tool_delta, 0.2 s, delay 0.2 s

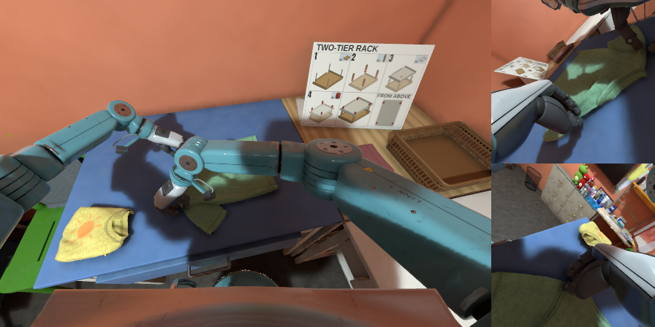R -198 516 196, 4 100 2, -93 5 -37, 12, tips 15 34 124, 21 61 126, 4 61 126. L -229 515 391, 14 99 1, -99 14 -3, 5, tips 15 -37 124, 21 -57 125, 4 -58 125. Base. Head 0 55. Camera 1315, 0 82 57, 100 0 0

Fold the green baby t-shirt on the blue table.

R501519499495500500517t500491500i500508499m500508499 L500518497495500500524t500513500i500488500m500489500 B500500500 E500500
